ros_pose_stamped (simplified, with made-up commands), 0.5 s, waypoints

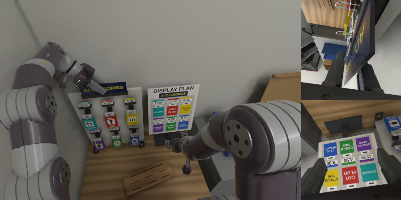R 370 -188 1049, 61 0 -80, 0 100 0, 94. L 566 123 1239, 1 -62 -78, 100 0 1, 27. Base. Camera 25 -11 1649, 73 -10 -68, -14 -99 0
right_pose: {position: {x: 0.3702, y: -0.1880, z: 1.0487}, orientation: {x: -0.001, y: 0.947, z: 0.000, w: 0.320}}
right_gripper: {position: 0.0940}
left_pose: {position: {x: 0.5655, y: 0.1229, z: 1.2389}, orientation: {x: 0.669, y: 0.666, z: -0.228, w: 0.238}}
left_gripper: {position: 0.0265}
base: {forward: 0.0000, left: 0.0000, turn_left: 0.000}

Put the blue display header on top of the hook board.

right_pose: {position: {x: 0.3698, y: -0.1883, z: 1.0489}, orientation: {x: -0.001, y: 0.947, z: 0.000, w: 0.320}}
left_pose: {position: {x: 0.5358, y: 0.1271, z: 1.2989}, orientation: {x: 0.599, y: 0.732, z: -0.199, w: 0.256}}
left_gripper: {position: 0.0937}
base: {forward: 0.0001, left: 0.0000, turn_left: 0.000}
